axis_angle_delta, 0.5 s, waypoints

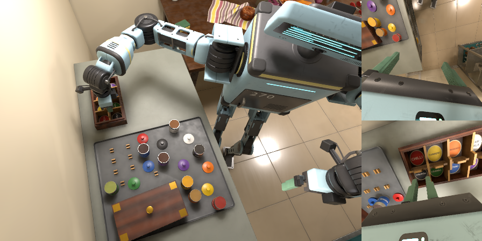R 198 -679 108, 0 -1 -100, -91 -42 0, 21. L 480 21 356, 0 0 -100, 0 100 0, 110. Base. Camera 633 -360 946, -45 0 -89, -15 99 8

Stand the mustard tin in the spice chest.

right position: 12.6 15.6 0.5; rotation: 0.30 0.93 -0.24 0.2; gripper: 6.4
left position: 0.0 0.0 0.0
base: 0.0 0.0 0.0
